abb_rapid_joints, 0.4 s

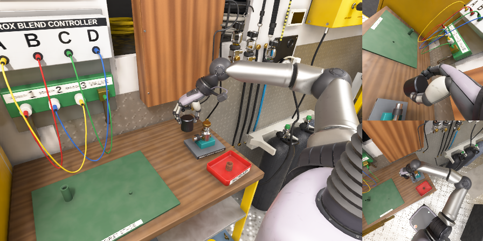R joints 138 72 45 105 -66 -54 -18, 488 -238 158, -2 -1 -100, 74 67 -2, 37, tips 12 15 104, 20 64 105, 5 65 105, -8 36 47. Torso joints 777. Base. Camera 96 239 553, 56 -63 -54, -74 -67 3
MoveAbsJ [138.4,72.0,45.4,105.1,-65.7,-54.4,-18.5], vmax, fine, tool0;
g_MoveTo 37.2;
Set_thumb [12.3,15.0,104.2];
Set_index [20.3,64.5,105.2];
Set_middle [5.5,65.1,105.1];
Set_ring [-8.3,36.0,46.9];
Set_torso [777.3];
Set_base [0.0,0.0,0.0];

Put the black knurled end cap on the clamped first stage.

MoveAbsJ [125.1,64.0,54.4,77.4,-38.5,-85.5,-83.3], vmax, fine, tool0;
g_MoveTo 22.7;
Set_thumb [13.7,34.3,99.4];
Set_index [19.0,54.5,103.2];
Set_middle [5.5,54.9,102.0];
Set_ring [-8.2,36.2,46.6];
